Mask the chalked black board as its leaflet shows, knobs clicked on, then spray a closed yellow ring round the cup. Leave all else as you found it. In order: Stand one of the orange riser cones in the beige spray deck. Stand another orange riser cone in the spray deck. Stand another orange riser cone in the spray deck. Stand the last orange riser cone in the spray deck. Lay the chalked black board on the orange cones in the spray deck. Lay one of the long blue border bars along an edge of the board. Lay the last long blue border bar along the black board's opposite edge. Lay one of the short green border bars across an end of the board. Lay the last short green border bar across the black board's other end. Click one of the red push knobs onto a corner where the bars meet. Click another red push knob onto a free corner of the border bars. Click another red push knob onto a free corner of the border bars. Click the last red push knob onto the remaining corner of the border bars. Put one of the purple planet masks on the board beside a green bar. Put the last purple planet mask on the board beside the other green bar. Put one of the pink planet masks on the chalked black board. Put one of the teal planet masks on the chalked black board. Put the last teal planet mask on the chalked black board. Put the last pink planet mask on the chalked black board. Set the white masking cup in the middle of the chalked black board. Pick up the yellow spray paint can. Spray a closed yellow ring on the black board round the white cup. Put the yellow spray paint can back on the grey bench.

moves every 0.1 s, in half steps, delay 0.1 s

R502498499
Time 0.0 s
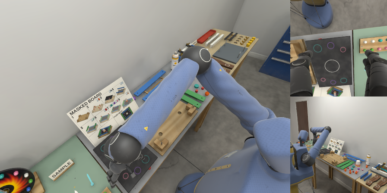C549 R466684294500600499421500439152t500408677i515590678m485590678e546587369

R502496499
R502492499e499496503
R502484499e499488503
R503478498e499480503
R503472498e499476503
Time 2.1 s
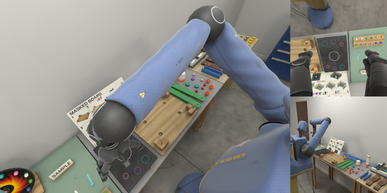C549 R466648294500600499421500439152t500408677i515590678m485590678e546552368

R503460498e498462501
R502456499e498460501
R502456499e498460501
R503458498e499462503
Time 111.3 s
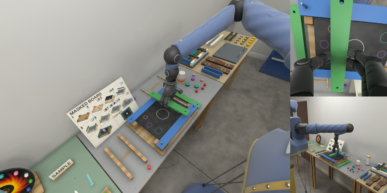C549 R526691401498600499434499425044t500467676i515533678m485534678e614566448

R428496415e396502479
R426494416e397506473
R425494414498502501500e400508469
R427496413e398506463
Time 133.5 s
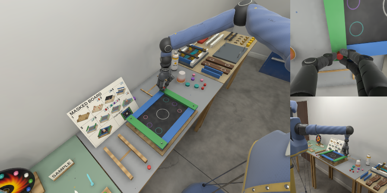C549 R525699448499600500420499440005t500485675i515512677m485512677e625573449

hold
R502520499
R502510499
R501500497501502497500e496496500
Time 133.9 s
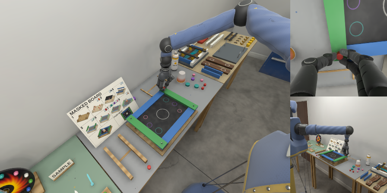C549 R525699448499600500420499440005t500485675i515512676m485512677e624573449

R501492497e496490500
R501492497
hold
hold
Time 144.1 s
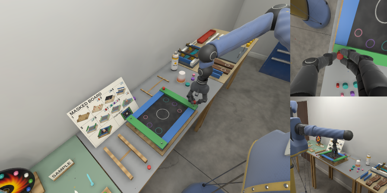C549 R574691401500600499417500555007t500484676i515514678m485515678e667579444

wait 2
R501508495
R501522495
R502524496
R502520496
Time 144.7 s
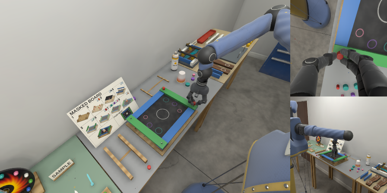C549 R574694400500600499417500555007t500484676i515514678m485515678e667580444

R501514497
R501512497
Rt500511496i500491497
R500500496
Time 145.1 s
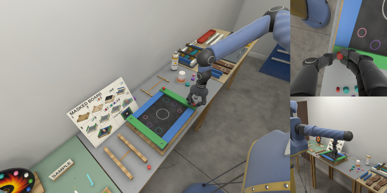C549 R574698400500600499416500555007t500484676i515514678m485515678e666581444

hold
Rt500509496i500492497m500492497
R501498497t500511495i500490496m500490496
R501504497t500518491i500485493m500485493
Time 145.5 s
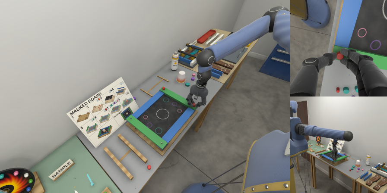C549 R574698400500600499417500555008t500484676i515514678m485515678e666581444

R502510496t500523489i500481492m500481492
R500514496t500524488i500481492m500480492
R501518497t500527486i500479490m500478490
R501524497t500530483i500476488m500476489
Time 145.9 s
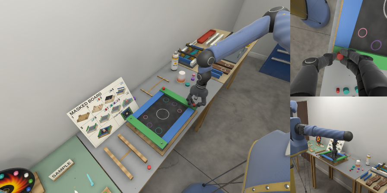C549 R574699400499600499417500555006t500485676i515513677m485515677e666582444

R502528496t500531483i500475488m500475489
Rt500531483
hold
hold
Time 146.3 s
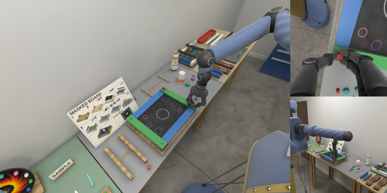C549 R574699400499600500417499555005t500485675i515512677m485514676e666582444

R500518496
R500508496
R501500495
R501494495
R500494496
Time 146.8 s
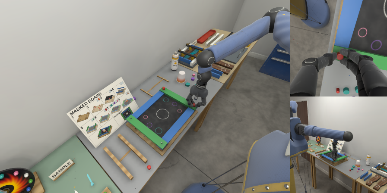C549 R574699400499600499417500555005t500485675i515512677m485514677e666582444

R500494496t500529484i500477489m500477489
Rt500530484i500476489
Rt500531483i500475488m500476489
Rt500524488i500481492m500481492
Rt500508497i500493498m500493498
Rt500499500i500501500m500501500
Rt500498500i500502500m500502500
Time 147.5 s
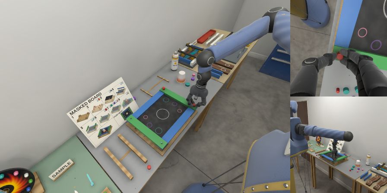C549 R574699400499600499417500555006t500485676i515513678m485515677e666582444

Rt500497499i500503499m500503499
Rt500497499i500504499m500504499
Rt500492500i500511500m500509500
Rt500493501i500512500m500510500
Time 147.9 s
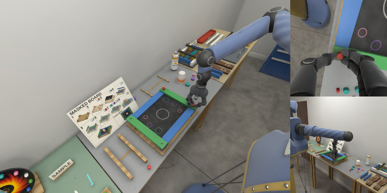C549 R574699400500600499417500555012t500482676i515515678m485518677e666582444

Ri500508501m500507501
Rt500497501i500502501m500502501
R501494497m500499501
R501480497i500499500
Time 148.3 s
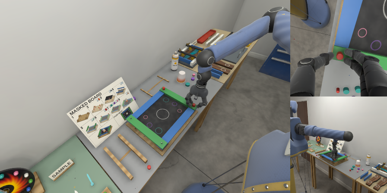C549 R574698400500600499417500555029t500475676i515526678m485527678e666582444

R502466499m500499500
R507462508502492499500
R514468520502482499500
R521482531500474500500
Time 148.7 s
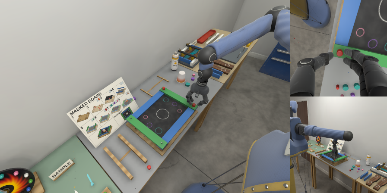C549 R575693401500600499415500553030t500473677i515525678m485526678e668580444

R529494541500468500500
R530498545500464500500
R529496548500462500500
R529496548502462499500
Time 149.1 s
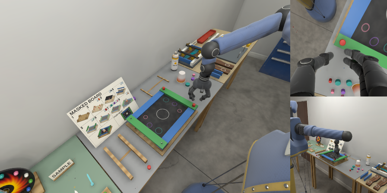C549 R580691409499600499407500536030t500473677i515525678m485526678e679579440

R530498545502464499500
R530498545502464499500
R531496547502462499500
R530496545500462500500
